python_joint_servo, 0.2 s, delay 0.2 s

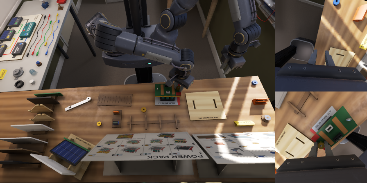R joints -32 73 36 74 -52 68 -54, 373 215 941, 0 0 -100, -68 -73 0, 22. L joints 36 10 -5 114 -20 44 -108, 303 450 981, 0 0 -100, 99 17 0, 27. Torso joints 576. Base. Camera 787 77 1659, -49 -10 -87, 0 99 -11
right.servo_j([-0.552, 1.271, 0.636, 1.292, -0.909, 1.193, -0.948])
right.gripper.move(0.022)
left.servo_j([0.624, 0.170, -0.093, 1.993, -0.351, 0.773, -1.890])
left.gripper.move(0.027)
torso.move(0.576)
base.move(0.000, 0.000, 0.000)

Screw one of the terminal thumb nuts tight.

right.servo_j([-0.639, 1.223, 0.467, 1.288, -0.739, 1.120, -0.135])
right.gripper.move(0.012)
